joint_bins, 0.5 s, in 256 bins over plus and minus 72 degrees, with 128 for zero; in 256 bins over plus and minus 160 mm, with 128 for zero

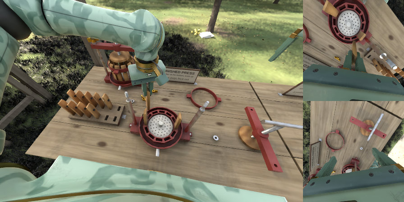R joints 134 60 -112 91 -116 125 -139, 471 -384 1172, 0 0 -100, -83 -56 0, 110. L joints 115 25 -103 111 133 -96 -42, 405 68 1055, 0 1 -100, -43 90 1, 11. Torso joints 342. Base. Head 9 54. Camera 137 11 1368, 58 9 -81, 15 -99 0

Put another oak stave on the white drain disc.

128 128 128 128 128 128 128 255 122 91 128 101 126 134 143 0 128 128 128 128 128 128
